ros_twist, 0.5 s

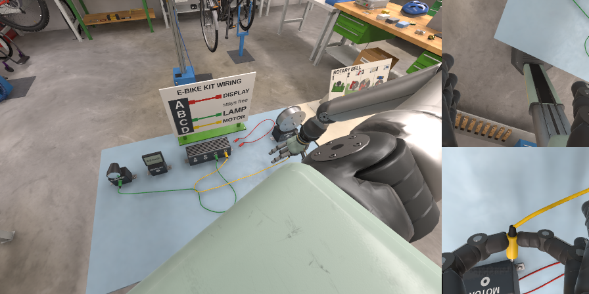R 264 -583 66, 15 1 -99, 49 87 8, 6, tips 0 -15 128, 23 79 145, 0 8 130, -23 78 145. L 381 249 518, 0 0 -100, 0 -100 0, 126, tips 0 76 145, 23 -74 147, 0 -74 147, -23 -74 147. Base. Head -38 54. Camera 110 -47 762, 46 -37 -81, -62 -78 0

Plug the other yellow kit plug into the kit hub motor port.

right_twist: {linear: {x: 0.051, y: -0.185, z: -0.071}, angular: {x: 0.04, y: -0.22, z: 0.45}}
right_gripper: {position: 0.000}
right_thumb: {thumb_x: 0.000, thumb_y: 0.000, thumb_z: 0.000}
right_index: {index_x: 0.000, index_y: 0.000, index_z: 0.000}
right_middle: {middle_x: 0.000, middle_y: 0.000, middle_z: 0.000}
right_ring: {ring_x: 0.000, ring_y: 0.000, ring_z: 0.000}
left_twist: {linear: {x: 0.001, y: 0.000, z: 0.000}, angular: {x: 0.00, y: 0.00, z: 0.00}}
left_gripper: {position: 0.126}
left_thumb: {thumb_x: 0.000, thumb_y: 0.000, thumb_z: 0.000}
left_index: {index_x: 0.000, index_y: 0.000, index_z: 0.000}
left_middle: {middle_x: 0.000, middle_y: 0.000, middle_z: 0.000}
left_ring: {ring_x: 0.000, ring_y: 0.000, ring_z: 0.000}
cmd_vel: {linear: {x: 0.000, y: 0.000}, angular: {z: 0.000}}
head: {pan: 0.00, tilt: 0.00}
